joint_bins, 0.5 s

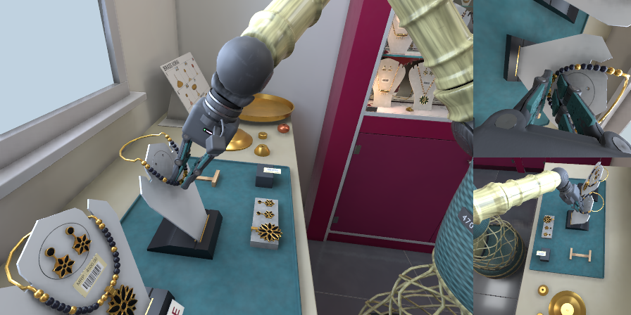R joints 141 14 45 106 -74 -48 -13, 768 34 174, 46 1 -89, 89 -1 46, 12. Torso joints 495. Base. Camera 624 441 457, 9 -86 -50, -99 -13 4

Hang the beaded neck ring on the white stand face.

130 124 122 135 116 138 143 0 128 128 128 128
